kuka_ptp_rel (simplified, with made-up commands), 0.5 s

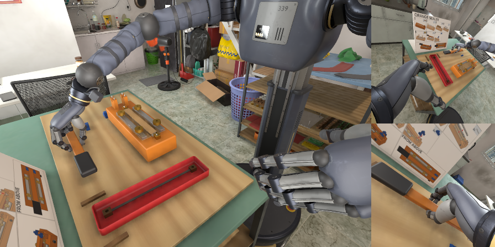R joints 79 29 -100 55 65 -41 42, 739 -238 58, 0 0 -100, 100 -1 0, 22, tips 16 27 124, 24 64 125, 6 64 125, -9 41 58, -21 40 53. L joints 35 51 -7 87 102 -89 20, 517 297 255, -36 -74 -57, -93 31 18, 96, tips 15 12 123, 21 -106 124, 4 -106 125, -13 -107 122, -28 -104 102. Torso joints 728. Base. Camera 766 371 441, -51 -67 -54, -78 63 -3

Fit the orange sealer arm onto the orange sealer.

R: PTP_REL {A1 0.71, A2 0.48, A3 0.34, A4 0.90, A5 0.12, A6 -0.92, A7 -0.09}
R: GRIP(7.1)
R: SET_middle({middle_x -0.3, middle_y -1.1, middle_z -0.8})
R: SET_ring({ring_x -0.7, ring_y 2.0, ring_z -1.5})
R: SET_little({little_x -0.4, little_y 1.3, little_z -1.2})
L: PTP_REL {A1 -0.03, A2 0.02, A3 0.03, A4 0.06, A5 0.01, A6 0.01, A7 0.03}
